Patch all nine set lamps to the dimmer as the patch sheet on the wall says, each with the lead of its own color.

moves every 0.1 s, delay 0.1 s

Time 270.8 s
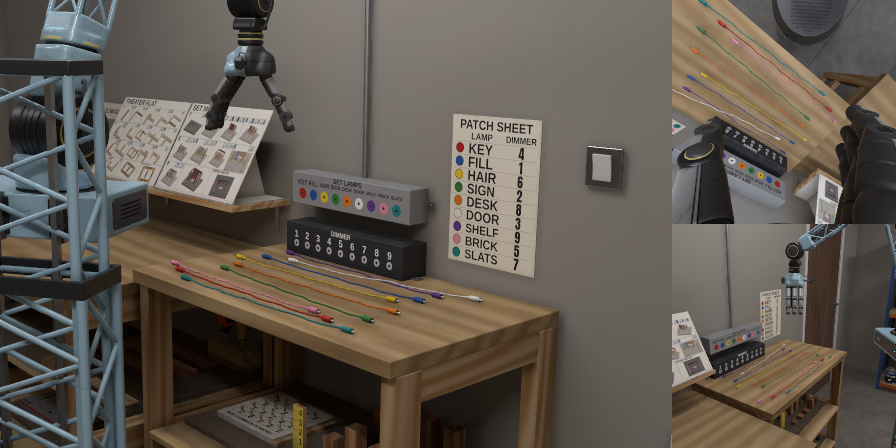C511 R454545783500600501404499528152t500408676i530590678m500590678r470590678e397422698

B495500467
B496500474
R499501501 B496500481
B497500488
R499499500
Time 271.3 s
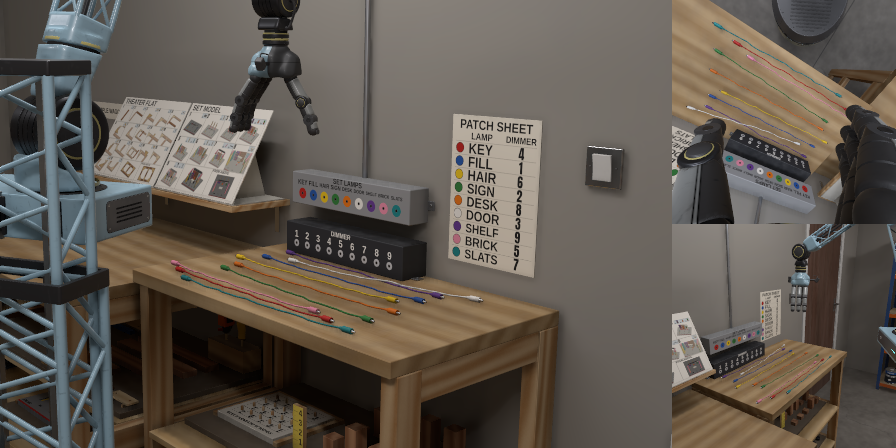C511 R466545771500600501408499538152t500408676i530590678m500590678r470590678e401422693

R500500501
hold
hold
hold
hold
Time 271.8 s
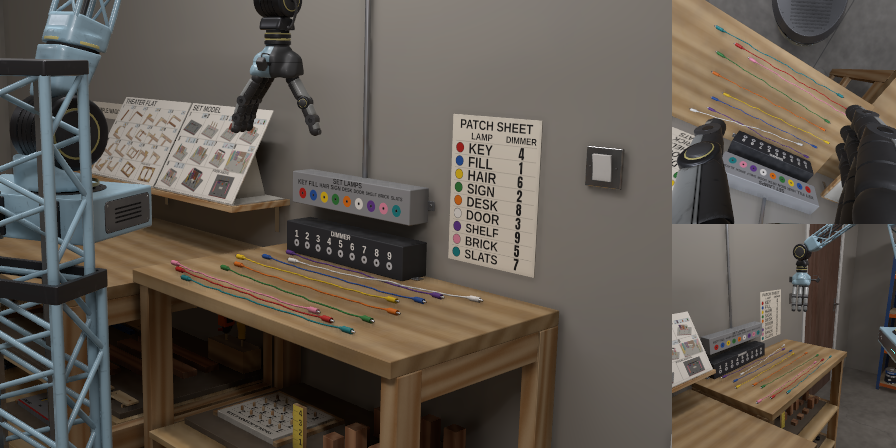C511 R466545771500600501408500539152t500408676i530590678m500590678r470590678e401422693

Ri500501500r500501500
Ri500508497r500508497
Ri500517491r500517491
Ri500528483r500528483
Ri500523485r500523485
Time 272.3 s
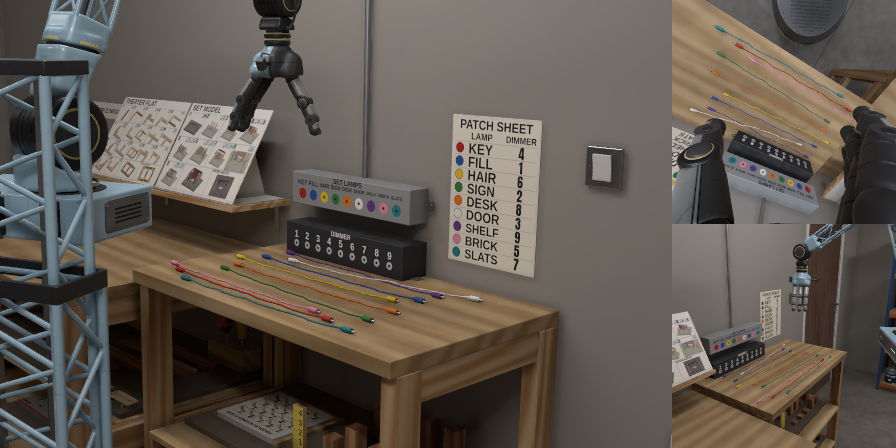C511 R466545771500600501408500538152t500408676i530602673m500590678r470602673e401422693

Ri500516489r500516489
Ri500508493r500508493
hold
Ri500502498r500502498
R500501503500499500500t500503500m500498500
